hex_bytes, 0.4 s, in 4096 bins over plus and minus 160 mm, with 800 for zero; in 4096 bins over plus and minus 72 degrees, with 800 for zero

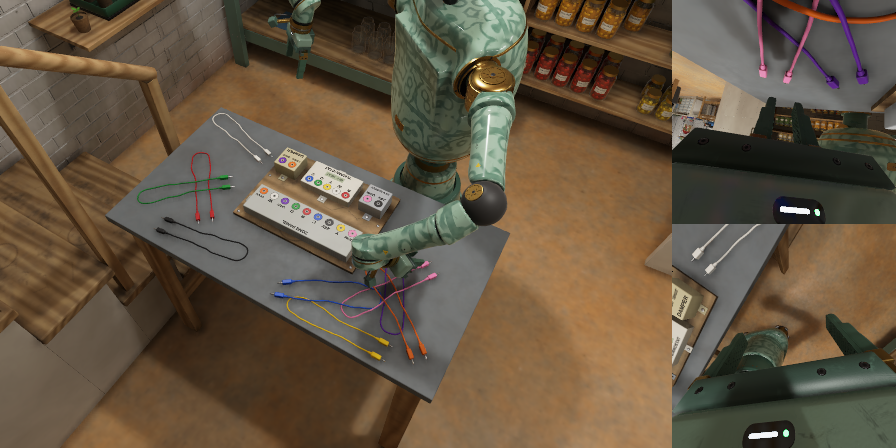R -130 997 1347, -20 98 -6, -32 -1 95, 110. L 215 1122 693, 66 67 34, -46 0 89, 24. Base. Camera 1195, 0 81 58, 100 0 0

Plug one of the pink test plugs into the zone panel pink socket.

8008008008008008000008957F48C67FF7FC7FAC90800800800
